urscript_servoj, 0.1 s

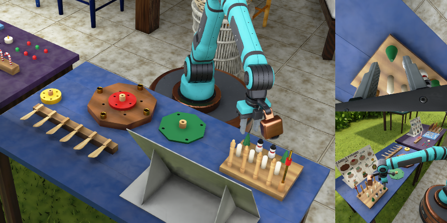R joints -42 17 86 0 77 -9, 631 515 103, 0 0 -100, -78 63 0, 41. Camera 1942 958 1230, -67 -40 -62, -54 84 5
servoj([-0.7348, 0.3042, 1.5000, -0.0010, 1.3357, -0.1602])
rq_move(160)

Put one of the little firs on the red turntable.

servoj([-0.7364, 0.3078, 1.5239, -0.0011, 1.3085, -0.1585])
